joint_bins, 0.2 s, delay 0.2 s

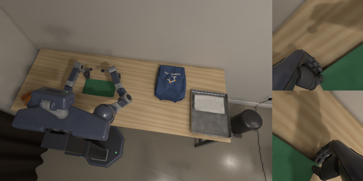R joints 17 50 -57 58 34 -80 29, 564 -123 28, -43 0 -91, 91 -1 -43, 10, tips 15 34 124, 21 59 126, 4 59 125, -13 60 123, -29 60 110. L joints 4 40 -16 59 8 -85 9, 566 158 28, -42 1 -91, -91 1 42, 8, tips 15 -33 124, 21 -56 126, 4 -56 124, -13 -58 122, -28 -60 110. Torso joints 650. Base. Camera -171 -457 1460, 42 7 -91, 13 -99 -1

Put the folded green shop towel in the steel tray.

128 128 128 128 128 128 128 49 128 128 128 128 128 128 128 128 128 128 128 128 128 128 128 128 128 128 128 128 128 128 50 128 128 128 128 128 128 128 128 128 128 128 128 128 128 128 128 128 128 128
